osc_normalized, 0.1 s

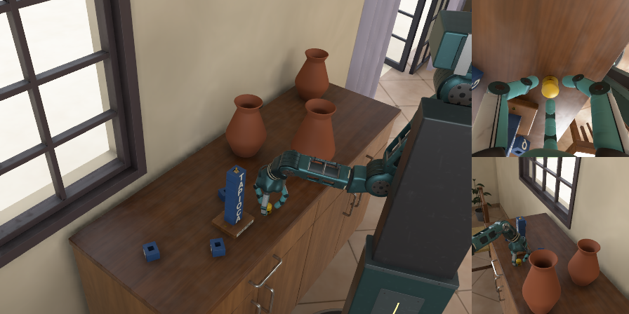R 105 429 31, 0 0 -100, -55 -83 0, 47, tips 0 -32 152, 28 16 152, -28 16 152. Base. Camera -996 283 1094, 77 19 -61, 27 -96 5

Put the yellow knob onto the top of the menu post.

[0.000, 0.000, 0.000, 0.000, 0.000, 0.000, 0.58, 0.000, 0.032, 0.000, -0.026, -0.016, 0.000, 0.026, -0.016, 0.000, 0.000, 0.000, 0.000]
